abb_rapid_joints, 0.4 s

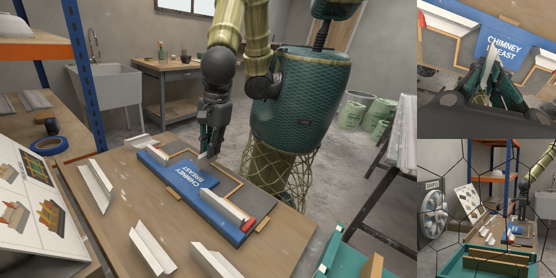R joints 165 14 -10 123 -15 -40 30, 576 -366 147, 1 1 -100, -52 -85 -1, 14. Torso joints 538. Camera 1048 -313 447, -86 -11 -49, -18 98 8
MoveAbsJ [164.7,13.5,-10.2,123.2,-15.2,-39.7,29.7], vmax, fine, tool0;
g_MoveTo 13.7;
Set_torso [538.3];

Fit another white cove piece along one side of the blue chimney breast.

MoveAbsJ [169.3,18.1,-20.8,124.5,-19.8,-40.1,24.3], vmax, fine, tool0;
g_MoveTo 0.0;
